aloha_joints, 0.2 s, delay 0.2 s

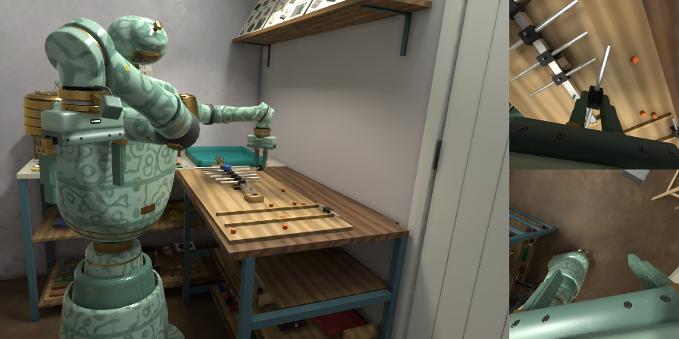R joints 97 -24 60 114 9 162 17, 412 -390 271, 0 0 -100, 0 -100 0, 110. L joints 117 115 -102 126 126 -118 148, 278 509 134, 0 0 -100, 99 12 0, 21. Torso joints 252. Base. Camera 892 -747 440, -44 87 -23, 88 46 6
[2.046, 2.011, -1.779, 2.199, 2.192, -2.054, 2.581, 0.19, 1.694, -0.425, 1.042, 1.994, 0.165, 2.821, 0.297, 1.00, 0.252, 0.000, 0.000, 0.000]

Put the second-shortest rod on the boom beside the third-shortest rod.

[2.160, 2.071, -1.896, 2.293, 2.166, -2.104, 2.190, 0.00, 1.688, -0.424, 1.040, 1.993, 0.164, 2.828, 0.293, 1.00, 0.253, 0.000, 0.000, -0.001]
